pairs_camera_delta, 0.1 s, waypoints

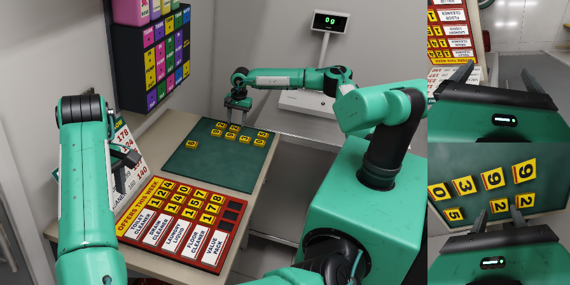R 98 -90 1545, -5 83 56, -93 -25 27, 53. L -234 126 723, -5 83 56, -52 45 -72, 110. Camera 1730, 5 -83 -56

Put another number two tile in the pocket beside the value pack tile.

R: position x=-2 y=+1 z=-2 rotation rx=+0.2 ry=-0.4 rz=-0.2 | L: position x=-1 y=+0 z=+0 rotation rx=+0.0 ry=+0.0 rz=+0.0
